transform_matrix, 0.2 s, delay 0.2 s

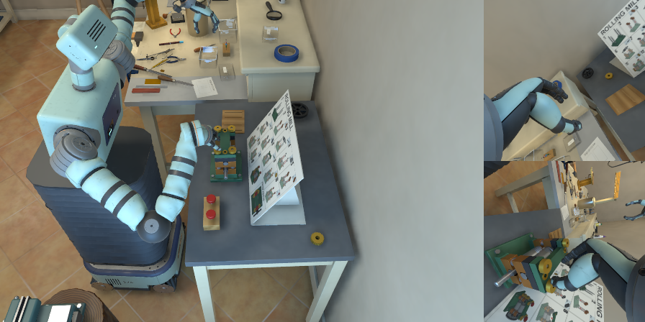R 468 -31 193, 52 11 -85, -22 98 0, 20, tips 12 19 104, 11 66 108, 5 36 62. L 397 393 383, 0 0 -100, -98 -18 0, 48, tips 13 -9 104, 17 -69 106, 4 -70 105. Base. Camera 585 -910 1113, -3 66 -75, 100 4 0
right matrix: -0.828 -0.217 0.517 0.468 -0.184 0.976 0.114 -0.031 -0.529 -0.001 -0.848 0.193; gripper: 0.020; thumb: 0.012 0.019 0.104; index: 0.011 0.066 0.108; middle: 0.005 0.036 0.062
left matrix: 0.178 -0.984 -0.001 0.397 -0.984 -0.178 0.005 0.393 -0.005 0.000 -1.000 0.383; gripper: 0.048; thumb: 0.013 -0.009 0.104; index: 0.017 -0.069 0.106; middle: 0.004 -0.070 0.105
base: 0.000 0.000 0.000

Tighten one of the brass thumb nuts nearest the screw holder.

right matrix: -0.834 -0.173 0.523 0.512 -0.148 0.985 0.089 -0.028 -0.531 -0.003 -0.847 0.194; gripper: 0.023; thumb: 0.013 0.016 0.104; middle: 0.005 0.037 0.062
left matrix: 0.178 -0.984 -0.002 0.397 -0.984 -0.178 0.004 0.393 -0.005 0.002 -1.000 0.382
